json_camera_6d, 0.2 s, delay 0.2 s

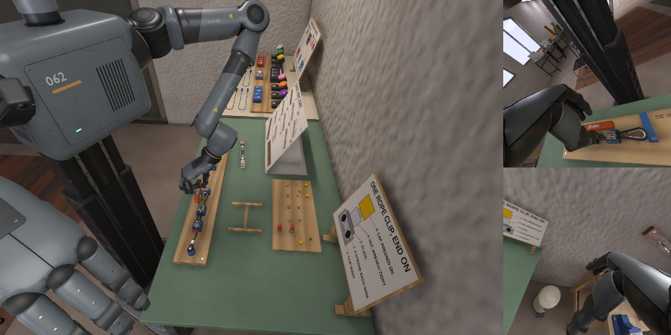R -168 118 255, -2 73 68, 88 33 -34, 96, tips 17 -13 122, 29 106 123, 6 107 125, -18 107 121. L -188 65 855, 0 73 68, 93 -24 27, 29, tips 17 -24 123, 26 -69 124, 6 -69 125, -13 -40 66. Base. Camera 794, 2 -73 -68
{"right": {"position": [-0.168, 0.118, 0.255], "rotation": [0.471, -0.596, 0.650, 0.882, 0.331, -0.335], "gripper": 0.096, "thumb": [0.017, -0.013, 0.122], "index": [0.029, 0.106, 0.123], "middle": [0.006, 0.107, 0.125], "ring": [-0.018, 0.107, 0.121]}, "left": {"position": [-0.188, 0.065, 0.855], "rotation": [-0.359, -0.635, 0.684, 0.933, -0.241, 0.267], "gripper": 0.029, "thumb": [0.017, -0.024, 0.123], "index": [0.026, -0.069, 0.124], "middle": [0.006, -0.069, 0.125], "ring": [-0.013, -0.040, 0.066]}, "base": [0.000, 0.000, 0.000]}

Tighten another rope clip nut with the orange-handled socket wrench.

{"right": {"position": [-0.168, 0.118, 0.255], "rotation": [0.472, -0.595, 0.650, 0.882, 0.331, -0.336], "gripper": 0.096, "thumb": [0.017, -0.013, 0.122], "index": [0.029, 0.106, 0.124], "middle": [0.006, 0.107, 0.125], "ring": [-0.018, 0.107, 0.121]}, "left": {"position": [-0.189, 0.067, 0.856], "rotation": [-0.811, -0.401, 0.427, 0.586, -0.548, 0.597], "gripper": 0.029, "thumb": [0.016, -0.024, 0.123], "index": [0.025, -0.070, 0.124], "middle": [0.006, -0.070, 0.125], "ring": [-0.013, -0.040, 0.066]}, "base": [0.000, 0.000, 0.000]}
